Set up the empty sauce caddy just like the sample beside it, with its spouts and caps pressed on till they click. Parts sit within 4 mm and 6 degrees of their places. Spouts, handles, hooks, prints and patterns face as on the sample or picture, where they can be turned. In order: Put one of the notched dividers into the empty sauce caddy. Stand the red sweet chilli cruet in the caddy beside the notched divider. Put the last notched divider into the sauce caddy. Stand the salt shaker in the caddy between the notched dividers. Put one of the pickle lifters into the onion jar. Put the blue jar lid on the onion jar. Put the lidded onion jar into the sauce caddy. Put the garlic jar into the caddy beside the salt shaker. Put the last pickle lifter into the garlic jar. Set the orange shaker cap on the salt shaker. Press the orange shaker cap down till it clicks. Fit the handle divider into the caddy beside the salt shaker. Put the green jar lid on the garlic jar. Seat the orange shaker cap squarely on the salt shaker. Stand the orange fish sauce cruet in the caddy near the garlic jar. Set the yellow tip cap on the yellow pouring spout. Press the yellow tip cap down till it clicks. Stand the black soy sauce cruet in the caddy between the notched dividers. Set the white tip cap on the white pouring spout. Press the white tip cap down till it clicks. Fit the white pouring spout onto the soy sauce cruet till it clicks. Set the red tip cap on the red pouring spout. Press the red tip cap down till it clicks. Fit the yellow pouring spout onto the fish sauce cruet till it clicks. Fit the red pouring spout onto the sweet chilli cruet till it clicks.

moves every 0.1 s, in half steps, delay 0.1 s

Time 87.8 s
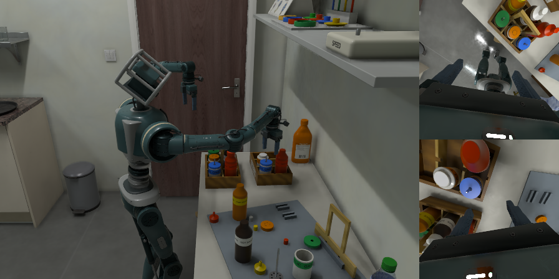C524 R575691637500600500557500418074e523651584 L469644681500600500546500411110e415602732

B484467481
B482466480
B482464479
B481463479
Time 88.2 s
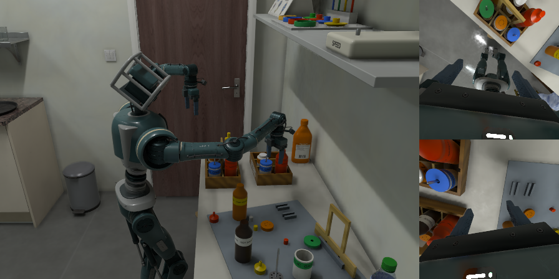C524 R576691614500600500553500415074e522651567 L472644664499600500542500409110e421602719

B481463479
B481463478
B481463478
B482464479
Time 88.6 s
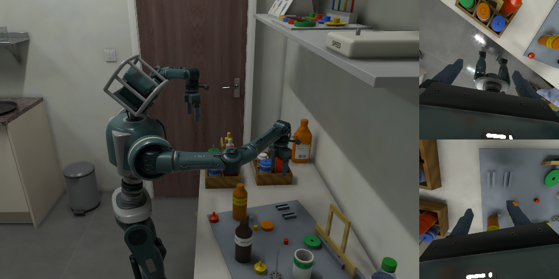C524 R575691581500600500547500412074e517651535 L476644639500600500535500406110e429602696

B483466481
B484468482
B485471483
B486474485
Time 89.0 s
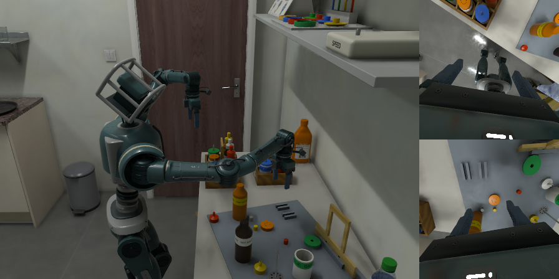C524 R573691556500600500542500409074e512651514 L477644619500600500529500404110e433602679

B488477487
B491481489
B493485491
B495490494
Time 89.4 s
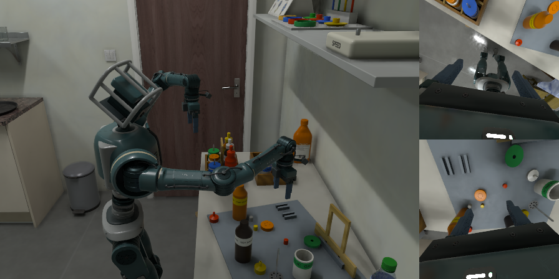C524 R571691542500600500539500408074e509651503 L477644608500600500526500404110e435602670

B497494497
hold
hold
hold
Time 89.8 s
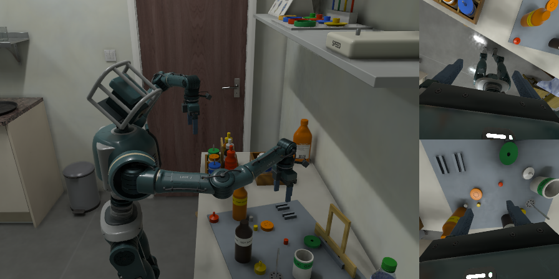C524 R570691539500600500538500407074e508651498 L477644605500600500526500403110e436602666

hold
hold
R501494489
R505492476
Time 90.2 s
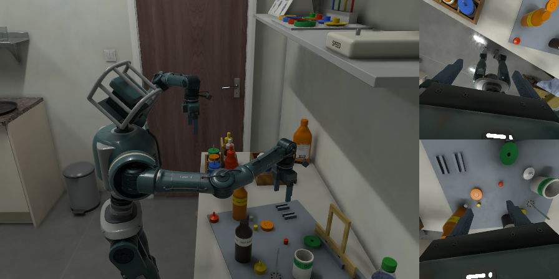C524 R570691539500600500538500408074e508651498 L477644605500600500526500403110e436602667

R511502447501502498500
R517516422503506495511
R522528404502508493500
R524534397502508493500
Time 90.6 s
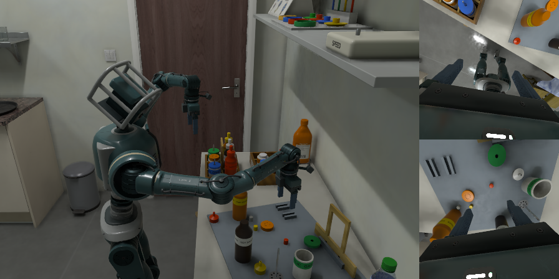C524 R574694523503600501535500406085e507653488 L477644605500600500526500403110e436602666

R521536396502508493500
R522534398503510491500
R524536397503510491500
R524540397502510491500e484510461
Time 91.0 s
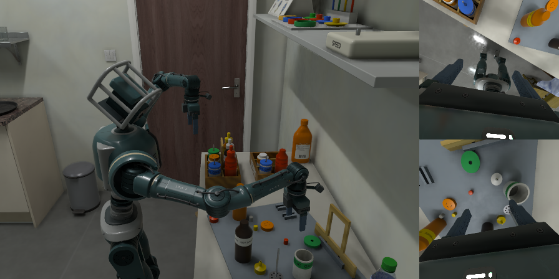C524 R579701501509600503528500404085e503657476 L477644605500600500526500403110e436602666

R521548408500508494500e488506472
R516556427500506494500
R510550455
R504538478
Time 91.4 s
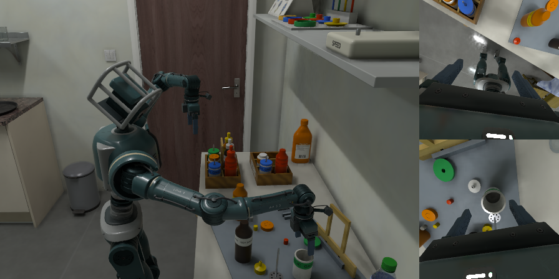C524 R583712485513599503524500403085e500660472 L477644605500600500526500403110e436603666

R503520495
hold
hold
hold
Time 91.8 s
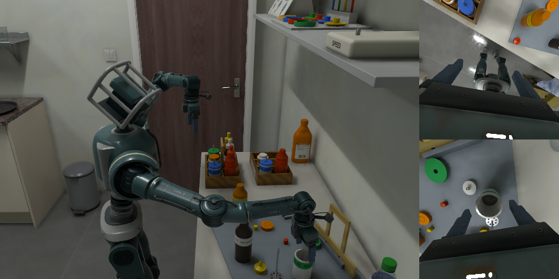C524 R583715484513599503524500403085e501661472 L477644605500600500526500403110e436602666

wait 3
R500512500
R501524502
R501540502
R500548500
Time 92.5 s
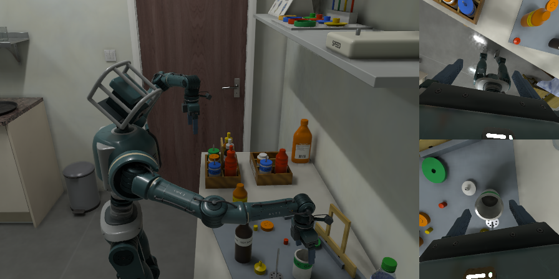C524 R583718484514599503524500403085e501662473 L477644605500600500526500403110e436602666

R500538500
R500518500
R500504500
hold
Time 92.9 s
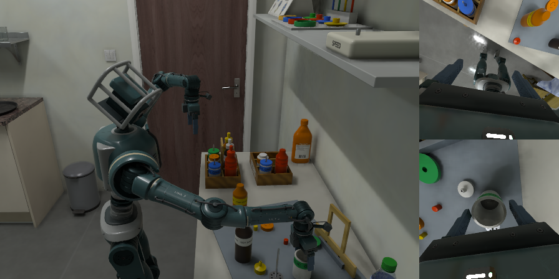C524 R583725484514599503524500403085e501665474 L477644605500600500526500403110e436602666

R500500500500500500478
hold
hold
hold
hold
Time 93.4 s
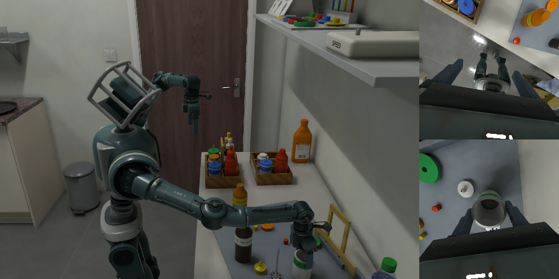C524 R583725484514599503524500403067e501665474 L477644605500600500526500403110e436602666

hold
R500498500500500500496
R500490500
R500476500
R500450500
